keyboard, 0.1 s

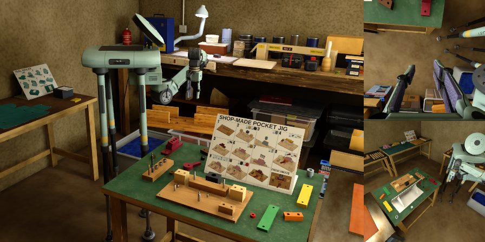R 81 600 1974, 0 100 0, -91 0 41, 43. Base. Camera 1691, 1 36 93, 100 -2 0

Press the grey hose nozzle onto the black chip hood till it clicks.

B 18 15 -3.2
